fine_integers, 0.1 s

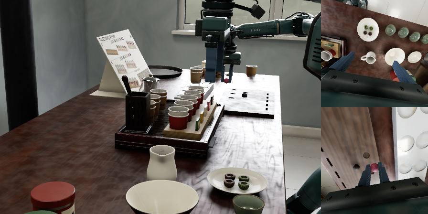R 441 -520 95, 0 -1 -100, 100 1 0, 21. L 381 387 301, 0 0 -100, 0 100 0, 110. Base. Camera 264 1299 476, 24 -93 -27, -97 -26 2
44117,-52041,9476,22108,22243,-161,2132,38078,38710,30131,-11,31414,8,11000,0,0,0

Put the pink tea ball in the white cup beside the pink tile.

45229,-46660,10876,22139,22289,-119,1732,38076,38700,30092,-10,31413,3,11000,-14,-9,0
